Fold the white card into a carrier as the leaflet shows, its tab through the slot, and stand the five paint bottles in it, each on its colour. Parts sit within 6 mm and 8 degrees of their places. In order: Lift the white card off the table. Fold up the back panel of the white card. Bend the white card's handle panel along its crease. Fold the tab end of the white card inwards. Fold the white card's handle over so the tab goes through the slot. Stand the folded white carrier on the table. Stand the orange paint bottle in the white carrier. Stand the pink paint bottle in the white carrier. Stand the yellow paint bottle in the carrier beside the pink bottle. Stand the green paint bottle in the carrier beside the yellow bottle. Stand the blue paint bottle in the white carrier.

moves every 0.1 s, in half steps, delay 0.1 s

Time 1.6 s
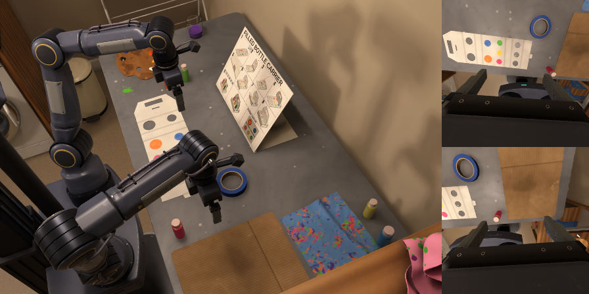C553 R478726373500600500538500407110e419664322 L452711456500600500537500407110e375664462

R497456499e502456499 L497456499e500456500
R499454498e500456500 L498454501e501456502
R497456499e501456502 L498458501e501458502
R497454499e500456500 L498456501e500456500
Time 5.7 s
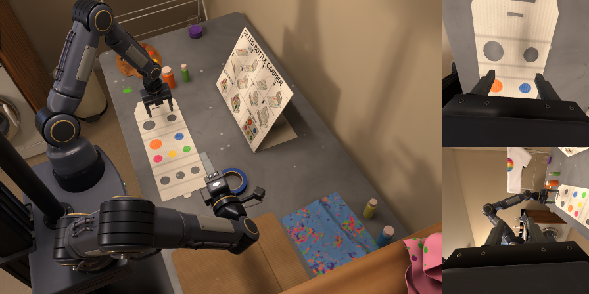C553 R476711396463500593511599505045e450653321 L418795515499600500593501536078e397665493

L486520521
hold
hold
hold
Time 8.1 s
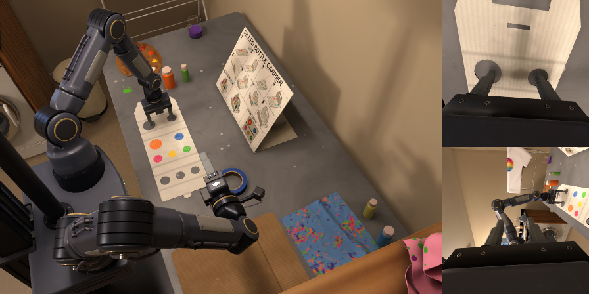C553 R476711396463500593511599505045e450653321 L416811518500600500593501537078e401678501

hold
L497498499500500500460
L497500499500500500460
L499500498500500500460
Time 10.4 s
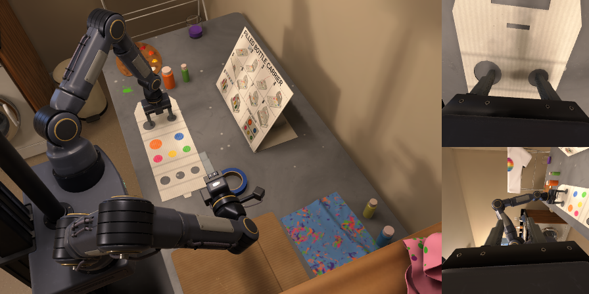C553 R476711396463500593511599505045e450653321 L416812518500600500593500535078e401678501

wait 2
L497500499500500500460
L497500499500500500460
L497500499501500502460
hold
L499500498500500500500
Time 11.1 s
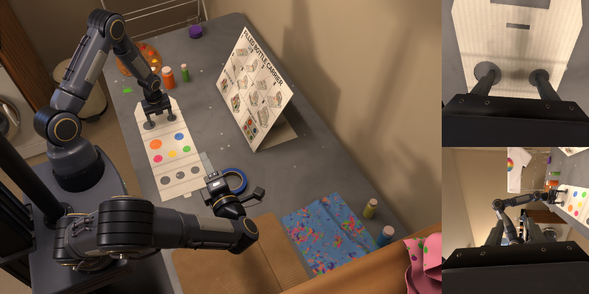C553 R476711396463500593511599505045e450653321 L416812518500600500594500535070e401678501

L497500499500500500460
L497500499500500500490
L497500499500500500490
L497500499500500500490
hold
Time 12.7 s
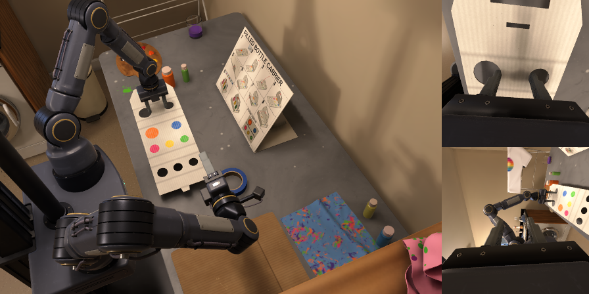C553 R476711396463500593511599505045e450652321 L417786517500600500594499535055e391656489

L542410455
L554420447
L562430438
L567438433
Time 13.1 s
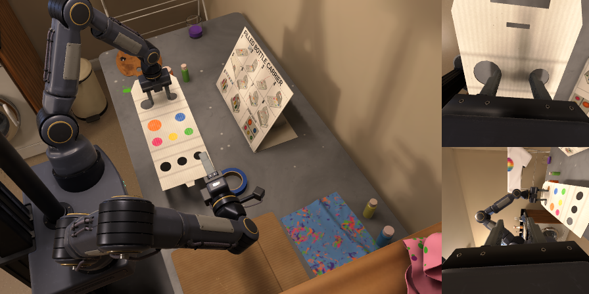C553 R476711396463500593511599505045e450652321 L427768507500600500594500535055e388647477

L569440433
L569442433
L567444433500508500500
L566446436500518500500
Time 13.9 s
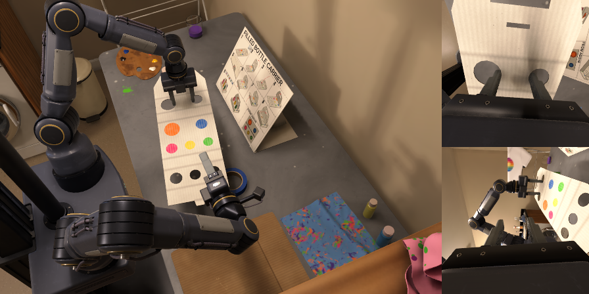C553 R476711395463500593511599505045e450652321 L454745481499600500599501511055e391643465

L547458453499550498500
L549460452500548500500
L549460452500550500500
L547460453500548500500
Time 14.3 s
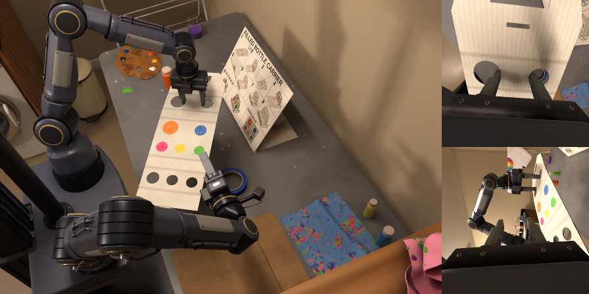C553 R476711395463500593511599505045e450652321 L465737470500600500597500475055e395644463

L547458453500550500500
L546458454500548500500
L547458453499548498500
L547460453499548498500
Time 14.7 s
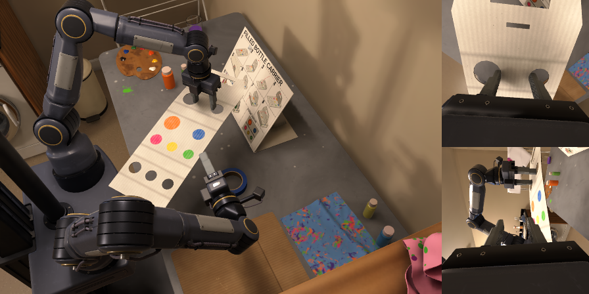C553 R476711395463500593511599505045e450652321 L475728460500600500581500442055e401646461

L547458451500548500500
L548458450500548500500
L552456448500548500500
L554454447500544500500
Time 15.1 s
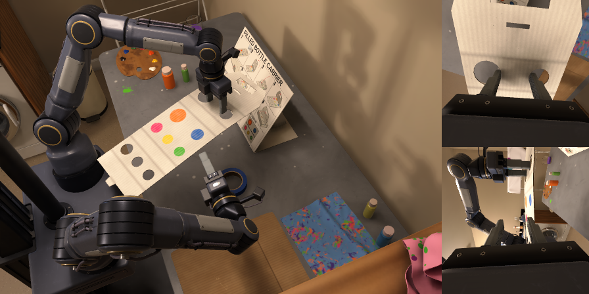C553 R476711395463500593511599505045e450652321 L486720450500600500556500417055e410650457

L553454445500532500500
L547458453500518500500
L537466463499508498500
L526476473
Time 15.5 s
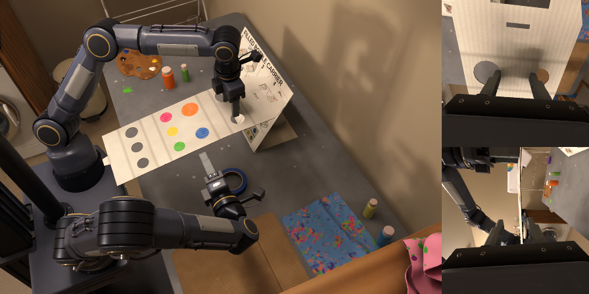C553 R476711395463500593511599505045e450652321 L497711439500600500538501407055e420656449

L511488487
hold
hold
L496498502
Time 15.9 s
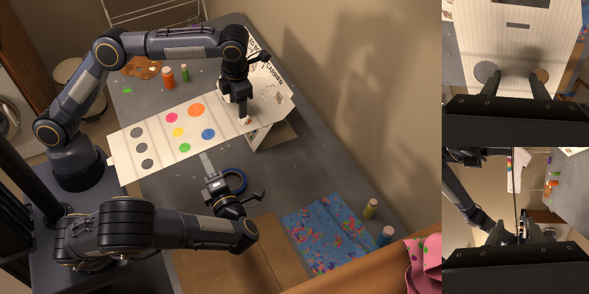C553 R476711395463500593511599505045e450652321 L500709436500600500537500407055e422657447

hold
R496500502
R490498516
R484498533
R479498547
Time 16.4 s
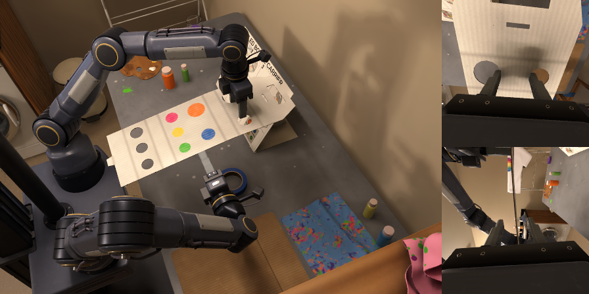C553 R475711398463500593511599505045e450652321 L500709436500600500538500407055e422658447

R476498553
R478498548
R481500537 L496498500
R489500522
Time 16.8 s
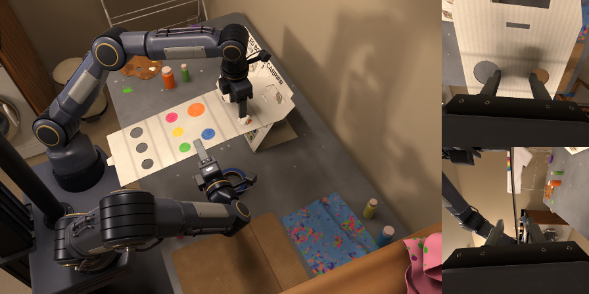C553 R471711408463500593511599505045e451652324 L500709436500600500538500407055e422657447

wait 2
R497498499500500500460
R498498501500500500460
R498498501500500500460
hold
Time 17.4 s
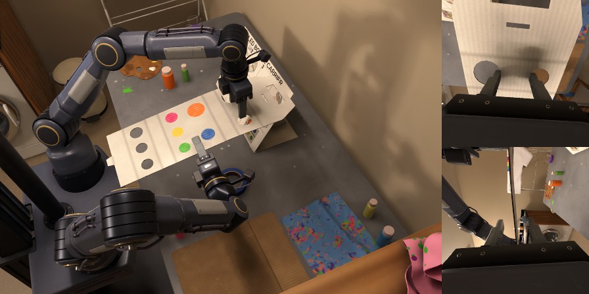C553 R471711409463500593511599505038e451652325 L499708436500600500538500407055e422657447

R496498500499500498469
hold
R496498502500500500500
R498498501 L496498502501500502500
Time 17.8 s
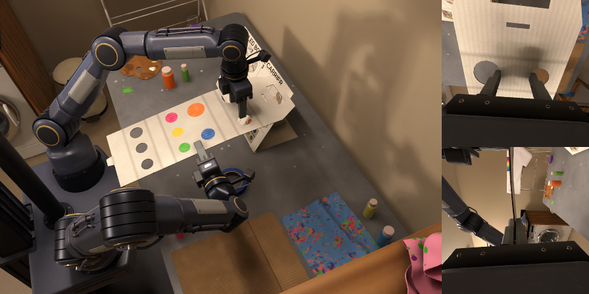C553 R471711409463500593512599504001e451652324 L499708436501600500537500407055e422657448

hold
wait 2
L496500502500500500516
hold
hold
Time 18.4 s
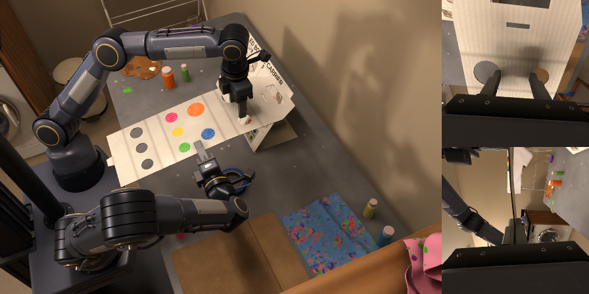C553 R471711409463500593511599505001e451652325 L499708436500600500538500407055e422658447

hold
hold
hold
L497488499
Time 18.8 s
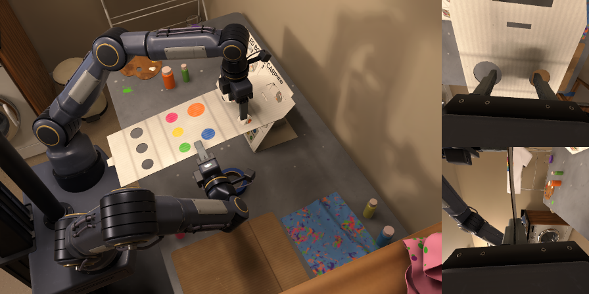C553 R471711409463500593511599504001e451652324 L499709437500600500538500407071e422658447

L497468499
L496446502499500498500
R496494500 L496432505496500497500
R496492500501500497500 L490436515487500493500
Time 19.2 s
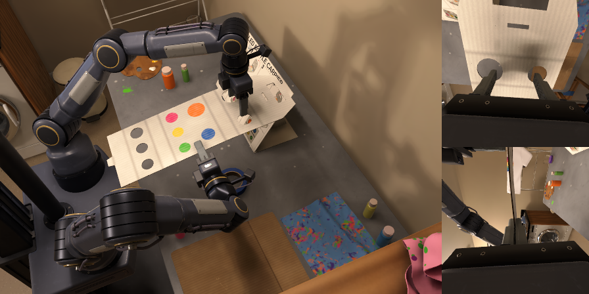C553 R471711409463500593511599504001e450652324 L500701437501600499538499407071e423658446

R496490502 L485452528473500487500
R496488502501500497500 L479468542459500481460
R497486504 L478480548452502478500
R496484502501500497500 L477482551449502477500
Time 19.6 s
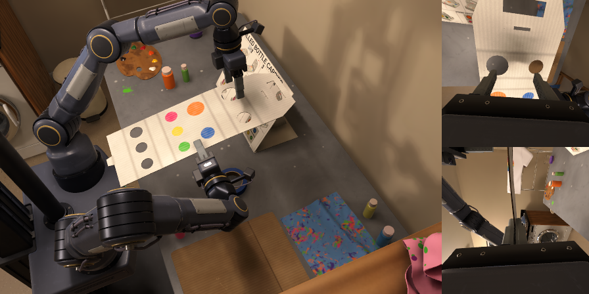C553 R471709409463500593513599505001e449651324 L497692443510597478536476410069e413653460

R496482500 L477480551449502477500e434498593
R496482500503500496500 L476478549449502477500
R497482499 L475478551449502477500
R498484501503500496500 L475476551449502477500
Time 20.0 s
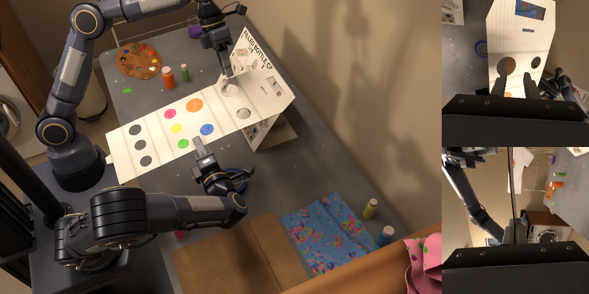C553 R471706409463500593515599506001e447649324 L493688453525580445528439425031e400653478

R497482499 L475476551449502475500
R497482499501500497500 L479482547449502475500
R497482499501500497500 L487494536451504476500
R499484498501500497500 L496512527450504474500
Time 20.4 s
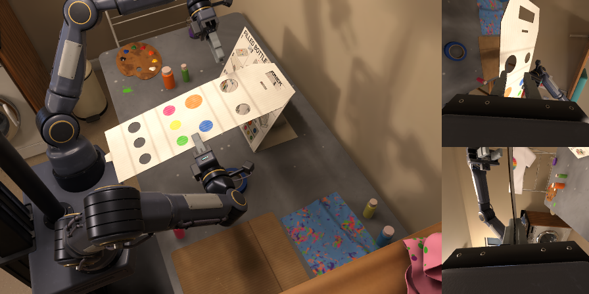C553 R470702409463500593517598507001e444648323 L488684464535549420514413453031e392658490

R499486498501500497500 L505526518452506473500
R497488499503500496500 L512532505455504474500
R497488499 L516530492458504477500
R497490499 L517522473471504484500
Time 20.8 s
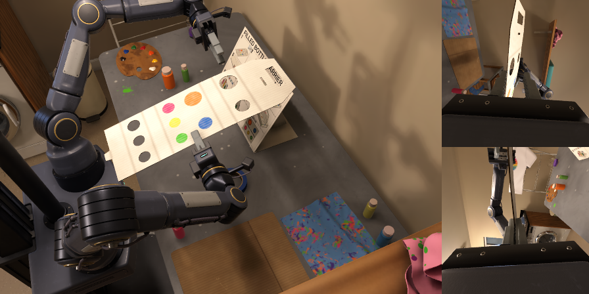C553 R471700409463500593519598508001e443647323 L490689467538512408495401485031e393671501

R499492498 L521510453484502490500
R498494496 L520500444
L519498450499500498500
R497498499 L512498467500500500468
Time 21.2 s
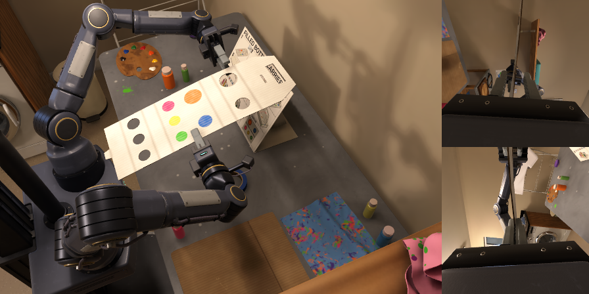C553 R471698409463500593519598508001e442647323 L495691458537500407489401496031e397674501

hold
hold
hold
hold
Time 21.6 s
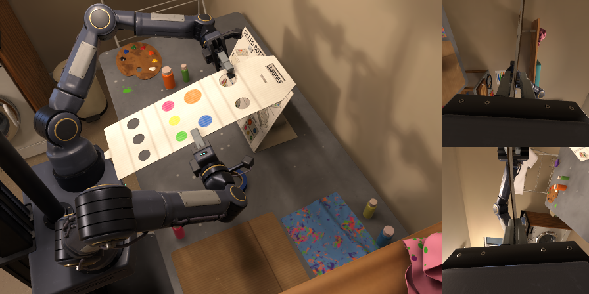C553 R471698409463500593519598508001e442647323 L496691455537500407489401496003e398674500

hold
hold
hold
R499498498498500501500 L496488497506500486500
R499498498497500504500 L494478497513500468500
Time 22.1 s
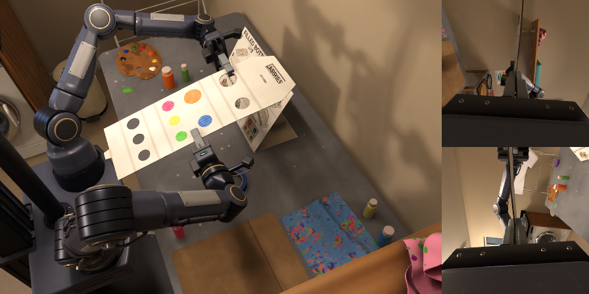C553 R471698409463500593518598507001e442647323 L496691455537500407485401494001e398674500

R499500498497500508500 L490470494518500457500
R500500500497500511500 L486464494522500448500
R501498502495500512500 L482462491523500445500
R500498500495502512500 L477464490522502443500
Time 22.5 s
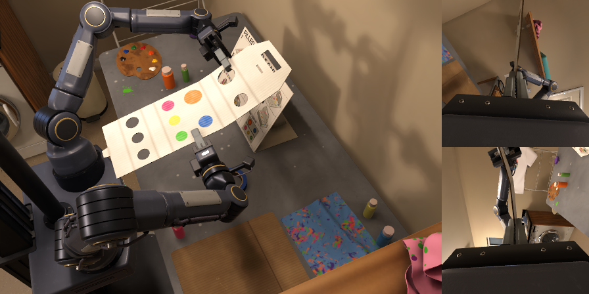C553 R471698409462500593512599505001e443647323 L494684454538500408452414480001e394671500

R500500500495502512500 L473470487521502446500
R503500501495502512500 L470472486521502446500
R503500501493502513500 L465476485520502444500
R501498502493502513500 L462480484522502443500
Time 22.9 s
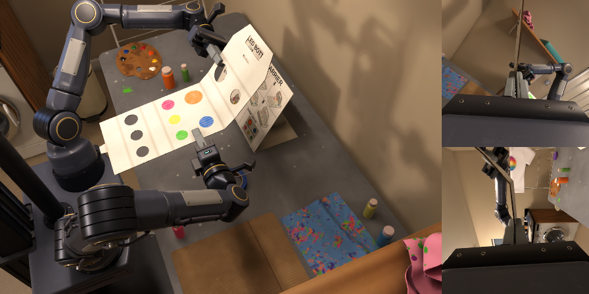C553 R471698409462500593504600502001e443647323 L488679452538500407423444469001e388669501

R501498502495502512500 L459484483523502445500
R501498502497502511500 L461490482521502446500
R503498501495502512500 L459496481523502445500
R501498502495502512500 L457498482523502445500
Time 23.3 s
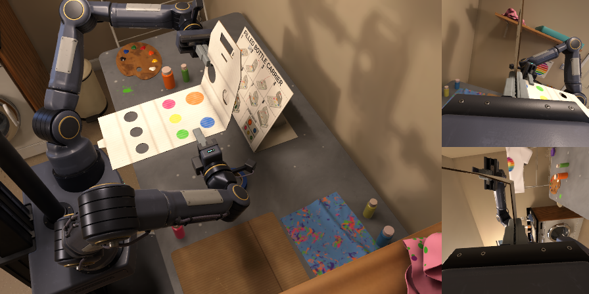C553 R472698410462500593496600498001e443647324 L481676449538500407409484463001e380667503

R500498500497502511500 L454502481523502445500
R500498500497502511500 L459508481523502445500
R500498500496500513500 L465514485523502445500
R501498502494500514500 L474518489523502445500
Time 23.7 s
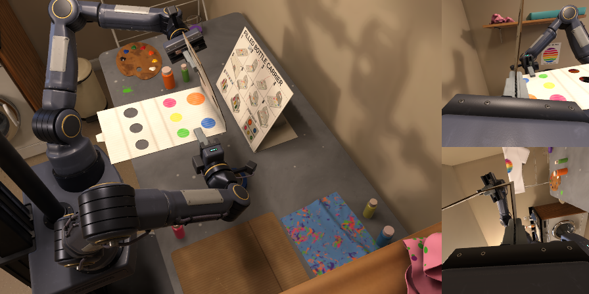C553 R472698410463500593487599495001e444647324 L473678446538500407411527464001e373667504

R503498501493500517500 L483524493522502443500
R500498500492500520500 L494526497523502445500
R500498500493500522500 L497532499525500444500
R500498500493498522500 L500536500523500445500
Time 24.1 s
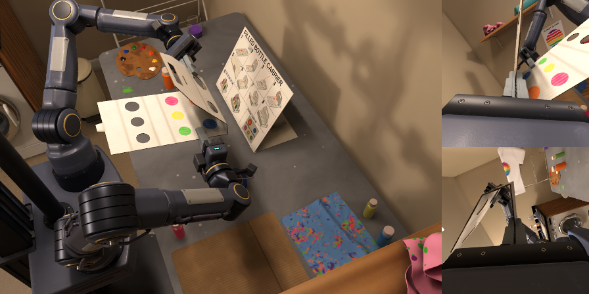C553 R473698410464501593474596489001e444647324 L470683445537500407430565472001e371674509

R500498500492498520500 L504538503519500454500
R500498500493498522500 L509538504515500468500
R503496501492498527500 L517546507509500486500
R504496500490498532500 L524558508503500501500
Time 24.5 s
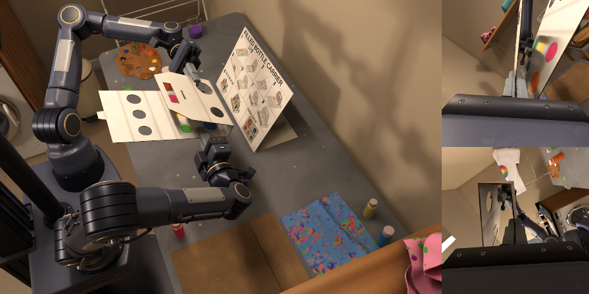C553 R474699411463501593458589482001e444647325 L473692446537499407448583478001e374682513

R504496500489500531500 L519562506498500510500
R503496501492500524500 L508552503498500513500e518518504
L503524501494500519500e512496496
R499498498504500498500 L506496503492500529500
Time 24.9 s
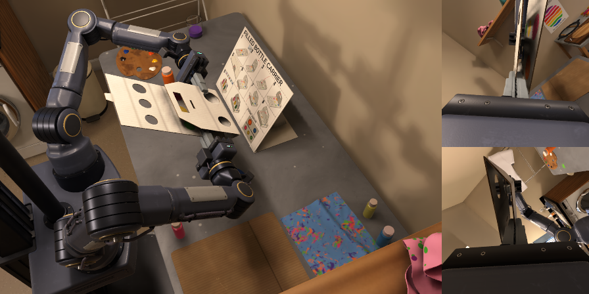C553 R475698411463501593443579476001e445647326 L476702447538499407441577475001e378687514

R499498498507500492500 L513478504487502540500
R499498498508500489500 L519474506483500550500
R498498496507500487500 L522474507479500551500
R499498498505500488500 L523474509479500551500
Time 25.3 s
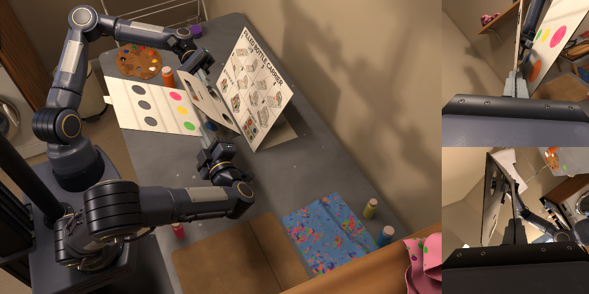C553 R475698411463500593449583479001e445648325 L480697449537500407420551468001e382681511

R499498498505500488500 L523476510480500553500
R499498498505500488500 L523478510479500551500
R498498496505500488500 L523482509479500551500
R496498497505500488500 L523484509481500550500
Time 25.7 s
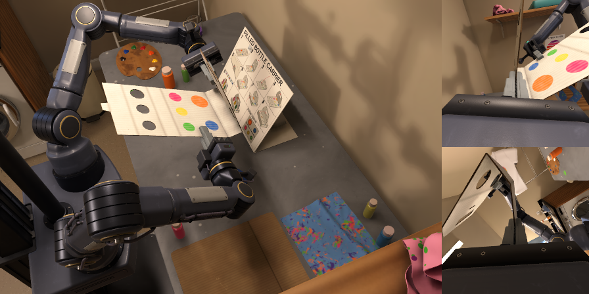C553 R475698411463501593456588482001e445648325 L485693451537499407408512463001e387677507

R497498499506500490500 L520488508484500542500
R499498498503500494500 L514492506487500532539
L506496503493500517500
R497498499502500499500 L500498500
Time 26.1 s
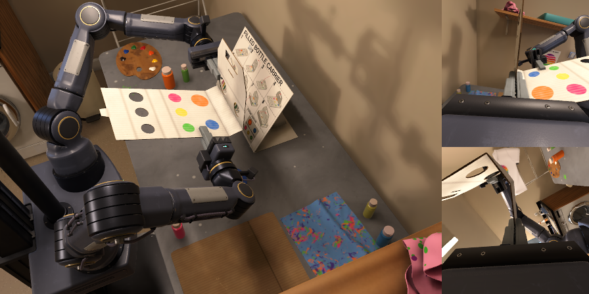C553 R475698411463500593460590484001e445648325 L489691452537500407408487463009e390676505

hold
hold
hold
hold
